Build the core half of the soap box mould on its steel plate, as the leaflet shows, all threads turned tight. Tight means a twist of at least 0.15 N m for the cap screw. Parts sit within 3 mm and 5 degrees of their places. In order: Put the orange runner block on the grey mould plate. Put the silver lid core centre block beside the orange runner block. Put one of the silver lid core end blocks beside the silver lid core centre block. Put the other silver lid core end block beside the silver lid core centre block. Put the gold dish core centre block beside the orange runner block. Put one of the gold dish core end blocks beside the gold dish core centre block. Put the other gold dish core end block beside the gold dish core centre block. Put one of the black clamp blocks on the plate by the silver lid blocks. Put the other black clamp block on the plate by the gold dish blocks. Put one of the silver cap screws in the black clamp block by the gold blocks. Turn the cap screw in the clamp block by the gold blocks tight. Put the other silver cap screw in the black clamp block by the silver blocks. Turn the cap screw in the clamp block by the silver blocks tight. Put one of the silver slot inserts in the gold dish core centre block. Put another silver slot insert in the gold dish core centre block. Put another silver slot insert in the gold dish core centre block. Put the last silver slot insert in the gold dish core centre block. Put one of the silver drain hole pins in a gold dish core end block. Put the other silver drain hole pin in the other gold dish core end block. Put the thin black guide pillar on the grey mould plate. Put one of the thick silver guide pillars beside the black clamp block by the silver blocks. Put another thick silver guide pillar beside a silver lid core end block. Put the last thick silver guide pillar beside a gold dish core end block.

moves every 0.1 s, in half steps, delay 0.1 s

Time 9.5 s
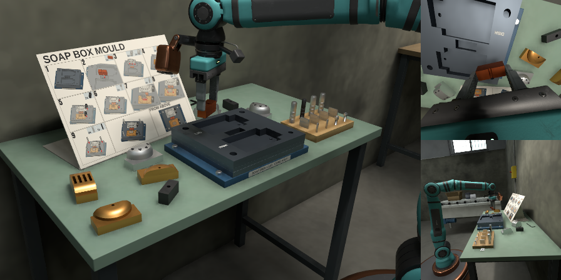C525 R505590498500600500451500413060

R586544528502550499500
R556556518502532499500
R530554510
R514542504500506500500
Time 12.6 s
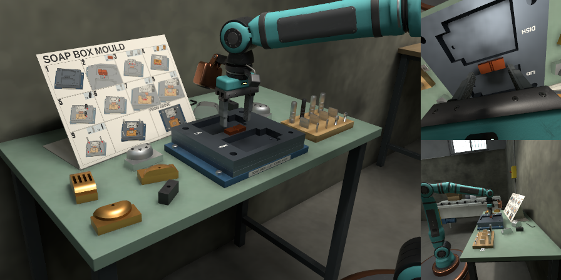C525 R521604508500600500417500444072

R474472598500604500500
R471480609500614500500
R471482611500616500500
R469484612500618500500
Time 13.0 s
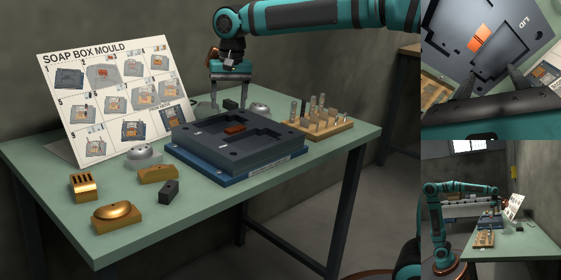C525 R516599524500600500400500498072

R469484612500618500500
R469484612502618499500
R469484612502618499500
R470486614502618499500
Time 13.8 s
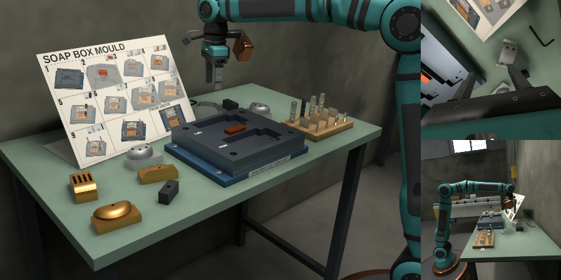C525 R506596561500600500475500597072

R485560559500564500500
R492568536502540501500
R497562518502520501500
R499546504
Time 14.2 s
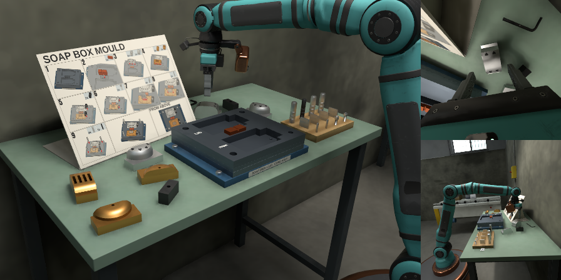C525 R503606571500600500511500599072

R500528500500502500500
R501514498
hold
hold
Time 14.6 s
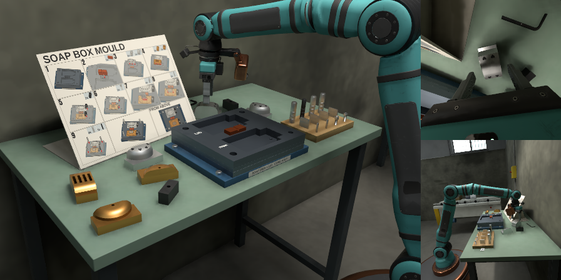C525 R503611571500600500513500599072

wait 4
R499498498
hold
hold
hold
R500508500
R498522501
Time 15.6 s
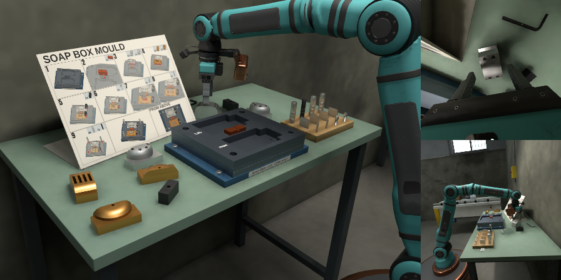C525 R502612571500600500513500599072

R498538501
R500546500
R502540499
R502530499
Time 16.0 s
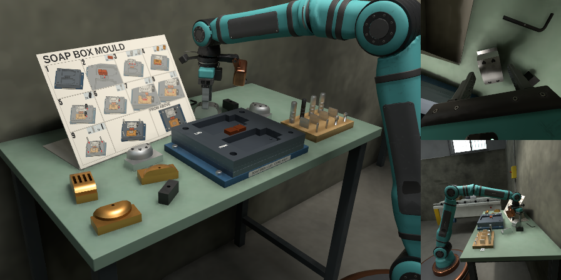C525 R502617571500600500513500599072

R502516499
R502508499500500500460
R501502498500500500460
R501498498500500500460
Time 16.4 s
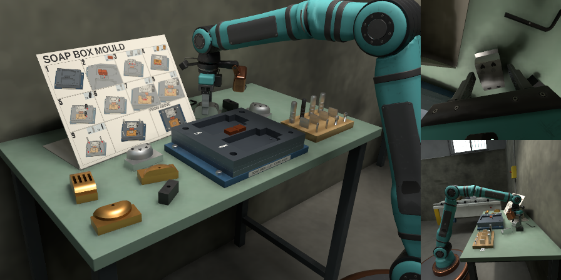C525 R502621571500600500513500599070

R501498498500500500460
R501494498500500500490
R502482499500500500490
R501464498500500500490
R501430498500496500500
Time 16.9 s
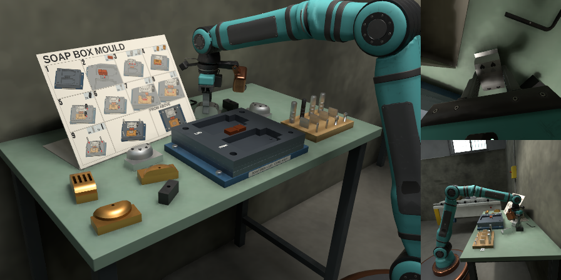C525 R502621571500600500513500599046

R501398491500490500500
R505370475500470500500
R509364455500446500500
R513384433500420500500
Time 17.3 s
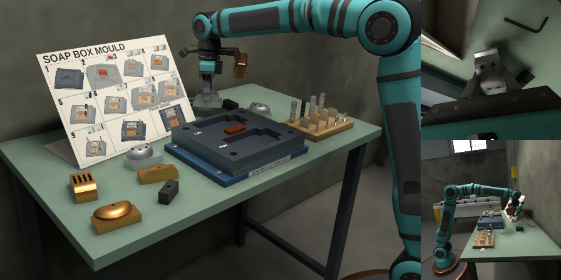C525 R502608570500600500507500600046

R513414421501402502500
R515446412501392502500
R514466410500388500500
R516480409500386500500
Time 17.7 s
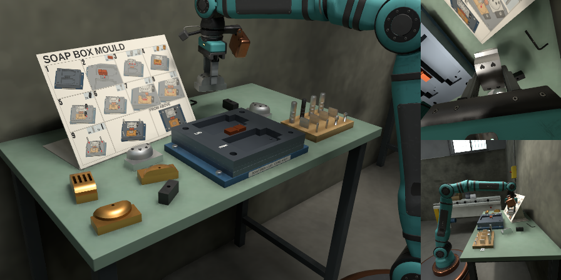C525 R504592558500600500458500591046

R516484409500386500500
R516488409500386500500
R518488409500386500500
R516488409500386500500
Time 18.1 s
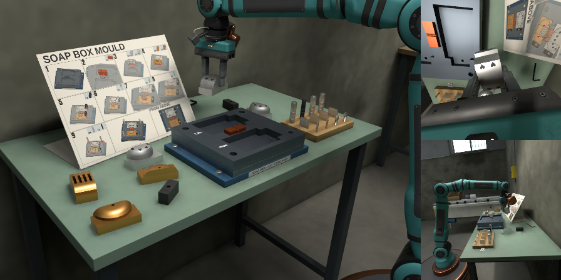C525 R507590543500600500411500546046

R516490409500386500500
R517496411500388500500
R516506416500392500500
R515524426500406500500
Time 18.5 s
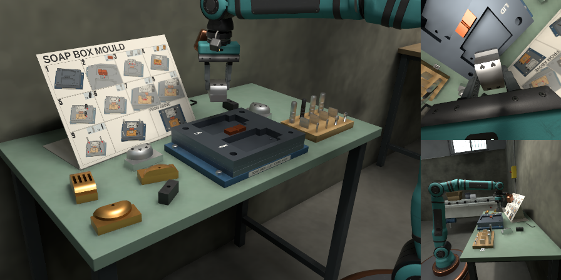C525 R509589529500600501402500483046

R511542440498424501500
R509554460498450501500
R506558477498472501500
R503548491
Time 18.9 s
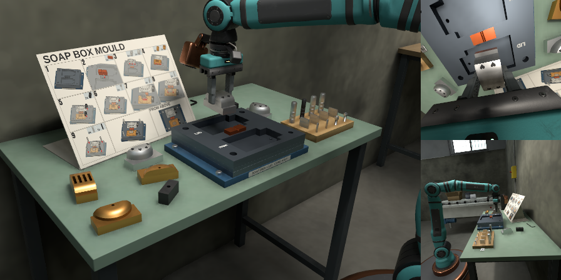C525 R511596518500600500420500440046

R503532497
R502516499
hold
hold
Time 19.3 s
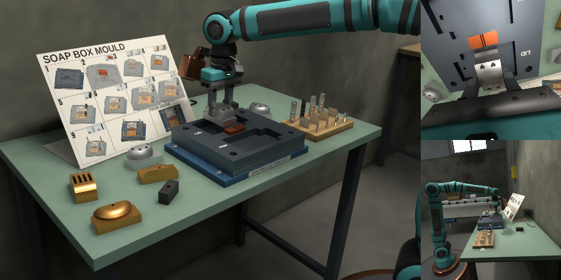C525 R511603517500600500423500436046

hold
hold
R504498499
R504502499
R504506499
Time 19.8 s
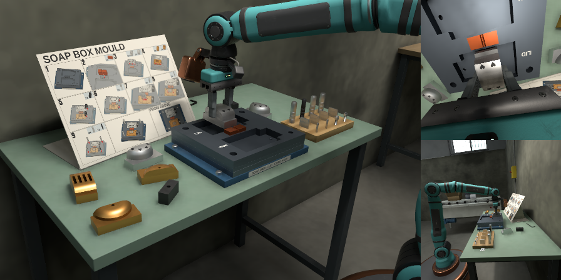C525 R511604517500600500423500436046

R502510499
R502518499
R502524499
R502526499
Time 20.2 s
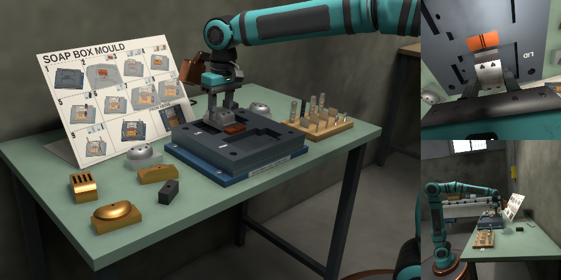C525 R511606517500600500423500436046

R502522499
R502512499
hold
hold
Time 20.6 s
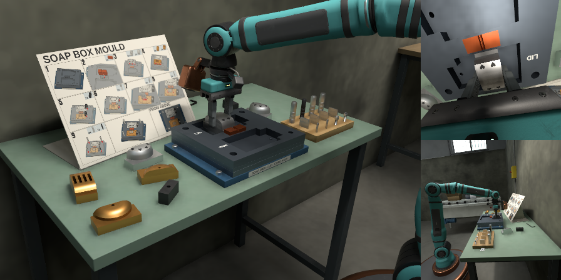C525 R511610517500600500423500436046

R502502499502498499512
hold
hold
hold
R502496499
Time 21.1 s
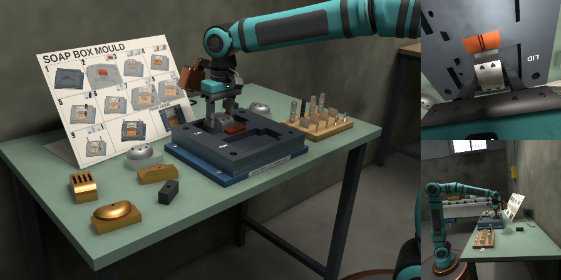C525 R511611517500600501424501435058

R502484499
R502468499
R504446501500502500500
R506430506500506500506
R518426526500518500500
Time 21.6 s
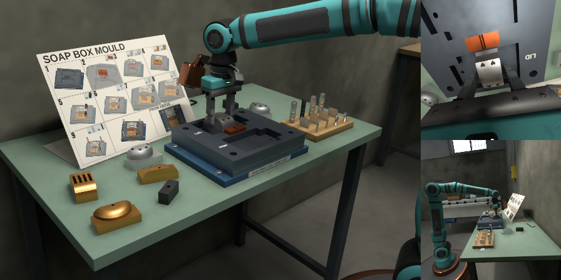C525 R511607517500600501424501435058

R535430552501536502512
R555452584501556502500
R569474609500572500510
R578496625500582500500
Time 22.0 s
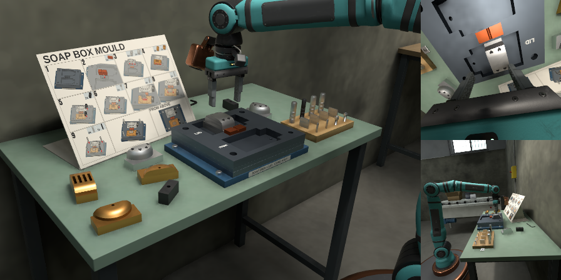C525 R515596524500600501414500449075

R582506632500588500511
R585510633500588500500
R584512631500588500508
R579518628500584500500
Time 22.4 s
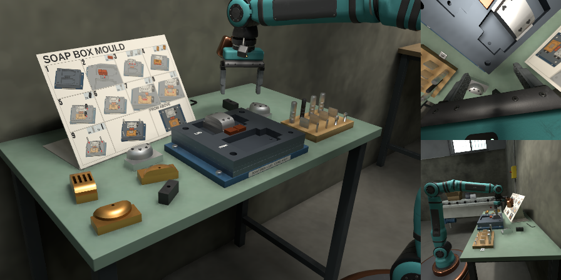C525 R528596545499600500400499494096

R574524620502580499505
R563536602502568499500
R552548580501554498500
R535558552501536498500
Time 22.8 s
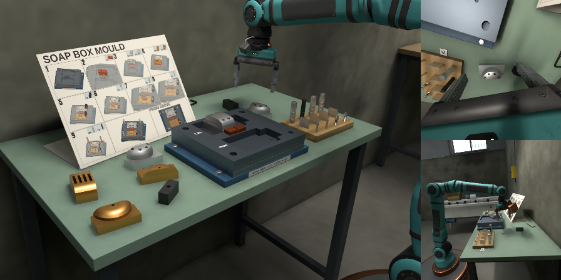C525 R540599565499600500408499539109

R520560530501520498500
R508550512
R503534503
R502518499
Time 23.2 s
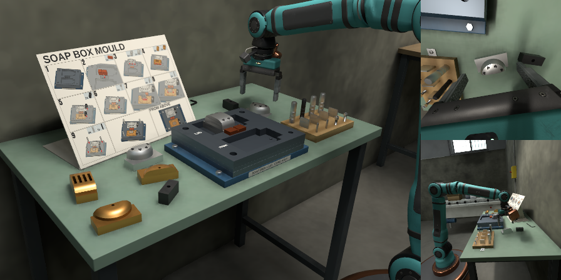C525 R545609572500600500416500554109

hold
hold
hold
R500512500
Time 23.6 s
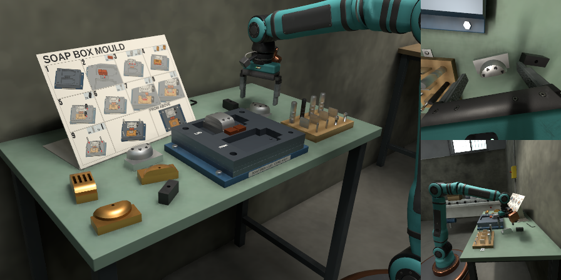C525 R545612572500600500416500554109

R498526501
R499544502
R500552500
R502548499
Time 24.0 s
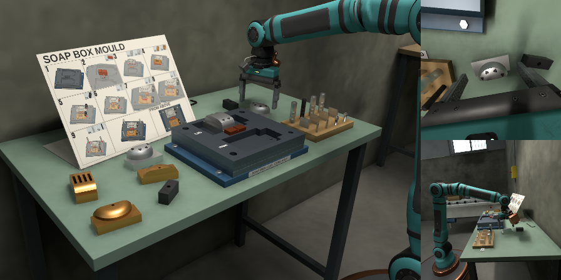C525 R544616572500600500416500554109

R501534498
R501518498
R501508498501500502460
R499502498501500502460
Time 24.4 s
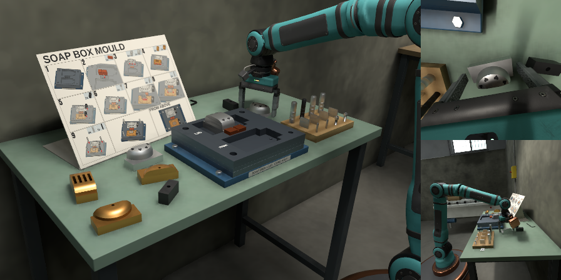C525 R545622572500600500416500554109

R499498498500500500460
R499498498500500500490
R499494498500500500490
R501482498500500500490
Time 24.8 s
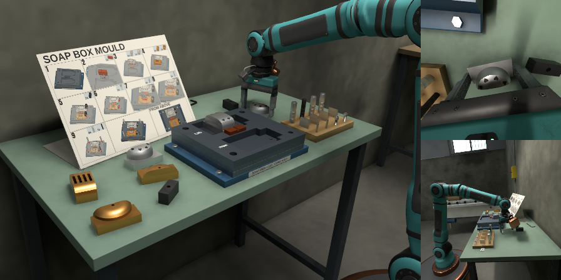C525 R545623572500600500416500554092

R499462496500496500500
R496434487500482500500
R490414474500462500500
R481410458500432500500
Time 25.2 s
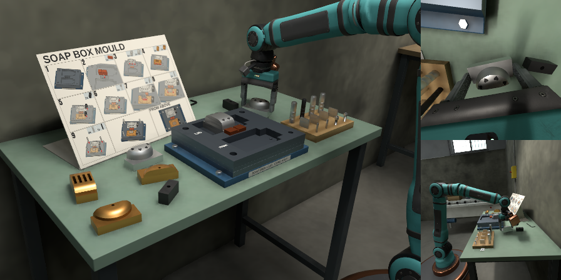C525 R544617572500600500413500549092

R472416444500408500500
R467434433500390500500
R463446428500384500500
R463456428500382500500
